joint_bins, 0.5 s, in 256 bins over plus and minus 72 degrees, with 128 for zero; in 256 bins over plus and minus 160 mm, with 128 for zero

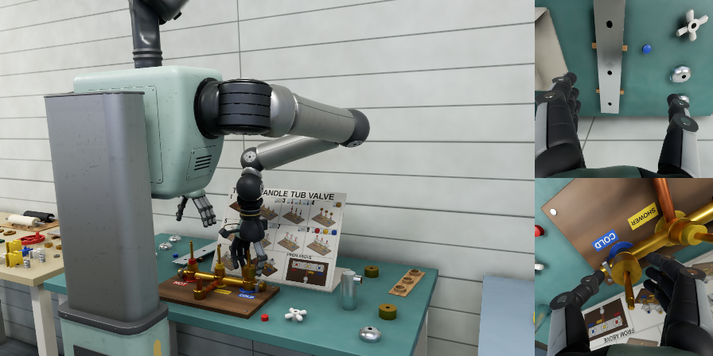R joints 81 27 -113 129 -71 -25 125, 314 -92 85, 2 5 -100, 44 90 5, 60, tips 0 -38 145, 23 40 147, 0 40 147, -23 37 147. L joints 90 45 -106 95 -73 -2 46, 537 269 135, 1 0 -100, 8 100 0, 126, tips 0 76 145, 23 -73 146, 0 -74 147, -23 -75 147. Torso joints 824. Base. Camera -733 -697 545, 88 45 -17, 45 -89 -4

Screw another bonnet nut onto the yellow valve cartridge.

156 126 128 144 131 151 124 116 128 128 128 128 128 128 128 126 128 128 127 128 128 128 128 128 128 128 128 255 128 128 128 128 128 128 128 128 128 128 128 128 128 128 128 128
